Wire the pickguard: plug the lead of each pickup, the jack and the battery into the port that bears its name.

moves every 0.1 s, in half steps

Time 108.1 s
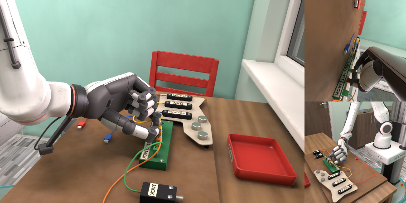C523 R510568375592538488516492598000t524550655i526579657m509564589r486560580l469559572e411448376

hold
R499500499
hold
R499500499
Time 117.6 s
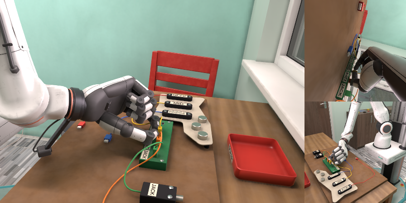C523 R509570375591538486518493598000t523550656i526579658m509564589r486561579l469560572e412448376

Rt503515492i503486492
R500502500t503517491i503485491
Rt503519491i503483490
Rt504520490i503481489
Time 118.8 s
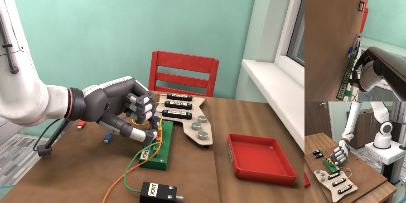C523 R509570375591538484520493598000t522551656i526579658m509564589r486561579l469560572e412448376

R499506499
hold
R499508499
hold
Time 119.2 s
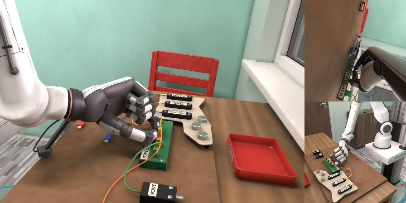C523 R509570375591537484520493598000t522551656i526579658m509564589r486561579l469560572e412448376

R500508500
R500506500
hold
hold
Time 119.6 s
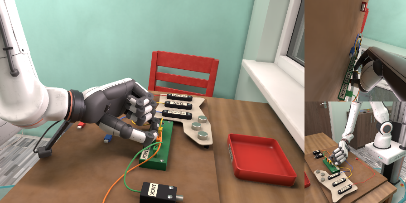C523 R509571375591538484520493598000t521551656i526579658m509564589r486561579l469560572e413449375

R500500500
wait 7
Rt507531482
Rt507527484i505476484m500500502r500500501l501499501
Rt505516491i503488491m500499507r500500504l500500504
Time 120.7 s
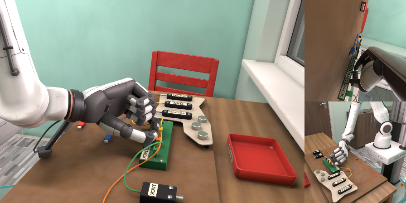C523 R509571375591538484520493598000t521551656i526579658m509564589r486561580l469559572e413449376

R497502500t504503497i500501497m500499508r500497511l501497509
Rt503499499i499505499m500498512r500496512l501497510
R499502501t503499499i498506500m499499510
Rt502498500r500499504l501499504
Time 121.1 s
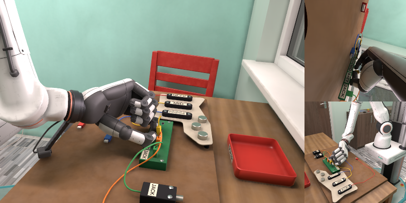C523 R509571375591538484520493598000t524551655i526583656m509561602r486557592l469556583e413449375

Rt501498500i499501500r500500502
R499498499t501498500i500499500
R499496499
R499496499
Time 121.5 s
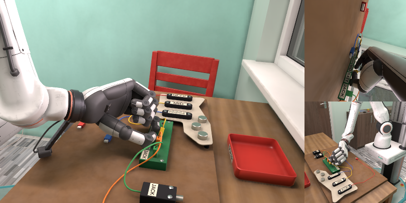C523 R509571375591538484520493598002t525549654i525585657m509561605r486557594l470555584e412449376

R499496499
R499496499t499501501
R499496499
Rt499501500
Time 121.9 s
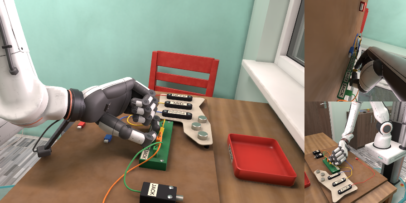C523 R509570375591538484520493598002t524549655i525585657m509561605r486557594l470555584e412448376

hold
hold
R499498504t500496500i499503500
R498498507t500495500i499504500
R500500508i500504500
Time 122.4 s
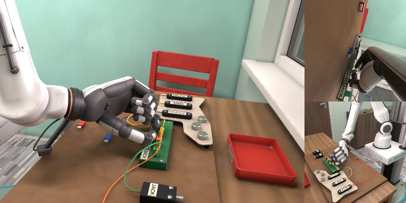C523 R509570376591538484520493598007t524546655i525588657m509562605r486557594l470555584e412448376

R500500508
hold
R499498501
hold
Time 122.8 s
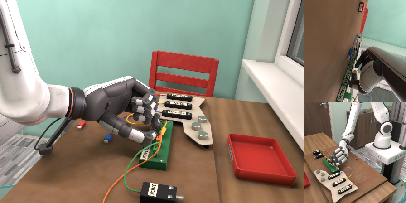C523 R509570377591538484520493598009t524545655i525589657m508562605r486557594l470555584e412448377

hold
hold
hold
hold
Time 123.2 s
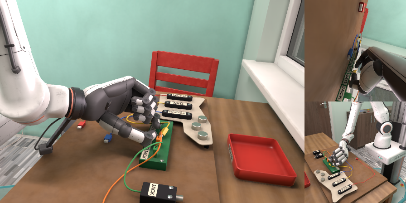C523 R509570377591538484520493598009t524545655i525589657m508562605r486557594l470555584e412448377

hold
hold
hold
hold
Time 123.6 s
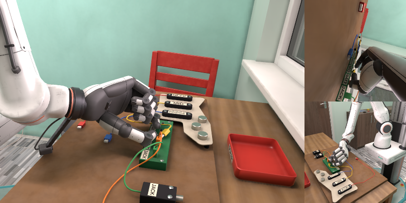C523 R509570376591538484520493598009t524545655i525589657m508562605r486557594l470555584e412448377

hold
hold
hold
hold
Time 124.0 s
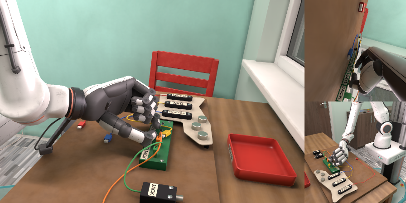C523 R509570376591538484520493598009t524545655i525589657m508562605r486557594l470555584e412448377

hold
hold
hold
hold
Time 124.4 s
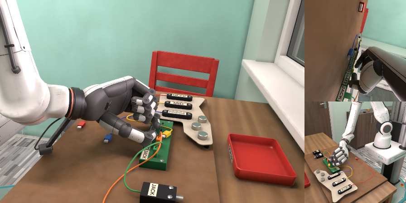C523 R509570376591538484520493598009t524545655i525589657m508562605r486557594l470555584e412448377

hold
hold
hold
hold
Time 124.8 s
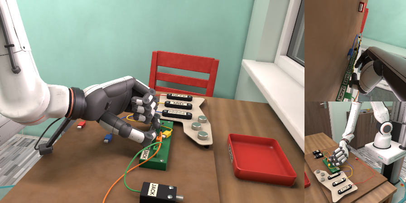C523 R509570376591538484520493598009t524545655i525589657m508562605r486557594l470555584e412448377

R494486503t500499500
R490474504501496501500
R490470504503484506500
R494472503504472513500
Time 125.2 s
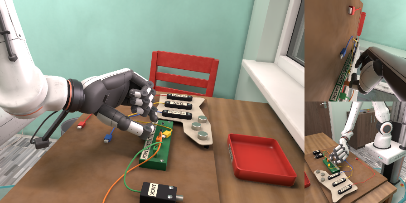C523 R507565378591541492513492599010t524544655i525589657m508562605r486557594l470555584e408446379

R499474501504466516500
R500476500504468518500
R501480501501468521500
R504484504498468521500
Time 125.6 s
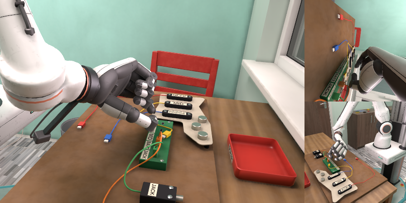C523 R507561379583553514490491599010t524544655i525589657m508562605r486557594l470555584e407446378

R506486503498470521500
R506488503497470523500
R507490504495472524500
R510492504494472525500
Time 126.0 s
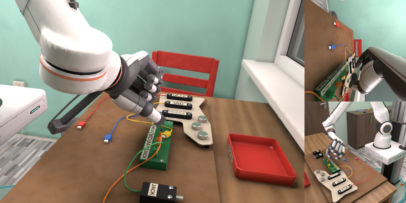C523 R507560381570566528472490595010t524544655i525589657m508562605r486557594l470555584e412448377

R511492503493472524500
R510494504491474523500
R510496504488476522500
R513496504487476524500
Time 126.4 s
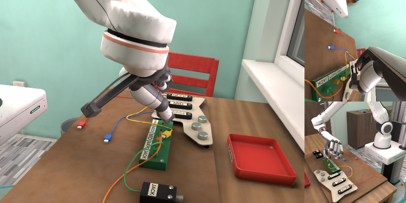C523 R509559383550579535455490589010t524544655i525589657m508562605r486557594l470555584e420452376

R513496504487476524500
R511498506486478522500
R511500506483478522500
R511502506481478524500
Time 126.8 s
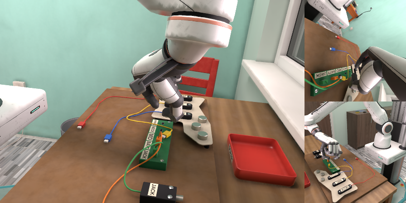C523 R511560384525591531440490579010t524544655i525589657m508562605r486557594l470555584e430458377

R513502504481480524500
R513502504480480522500
R511504506479480521500
R511506506477482520500
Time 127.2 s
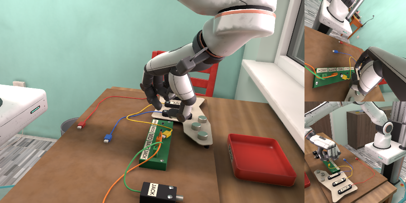C523 R512562385505598519430490571010t524544655i525589657m508562605r486557594l470555584e441466380

R511508503474482519500
R511508503473482518500
R511508506473484518500
R508510506472484517500
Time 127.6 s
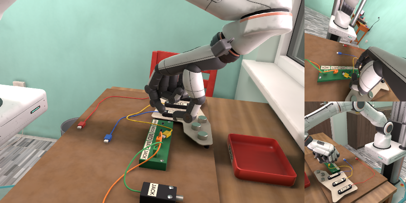C523 R514564385489599498423492563010t524544655i525589657m508562605r486557594l470555584e450476386

R508512503470484515500
R508512503472486514500
R507514502469486514500
R504516501469486511500
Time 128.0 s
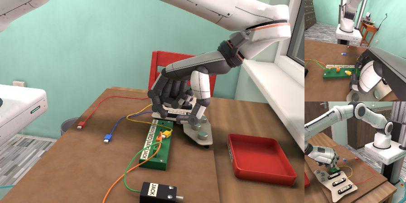C523 R515567384479594474417497555010t524544655i525589657m508562605r486557594l470555584e457485393

R504516501472488508500
R503514500479490507500
R500508500487496504500
hold
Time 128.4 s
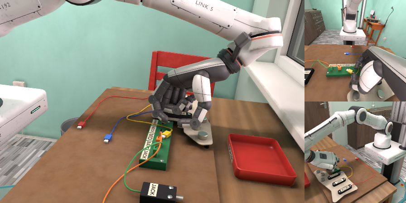C523 R516570384476589460414500551010t524544655i525589657m508562605r486557594l470555584e461491398

hold
hold
hold
R496502496
R493506493501502499500
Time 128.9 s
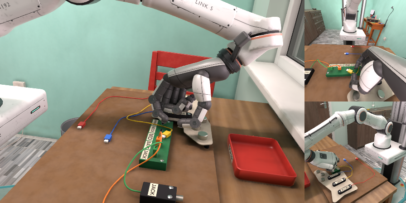C523 R516570383477589461414500551010t524544655i525589657m508562605r486557594l470555584e460491398

R493506493501504499500
R492504494500504500500
R492506494500504500500
R493508493500504500500
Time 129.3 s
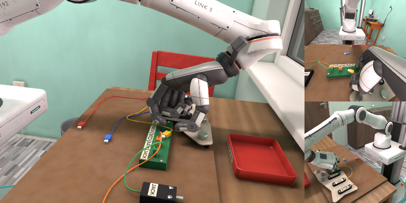C523 R514571382476589461416500554010t524544655i525589657m508562605r486557594l470555584e460490396

R493506493501504499500
R492506494501506499500
R493506493
R494508494500502500500
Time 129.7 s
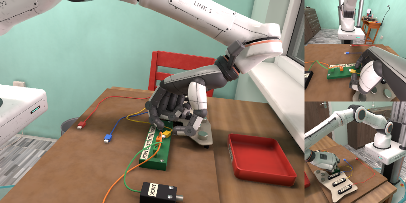C523 R513573381475589463418501557010t524544655i525589657m508562605r486557594l470555584e460490395

R496506499
R497502500
R497502500
R499504499
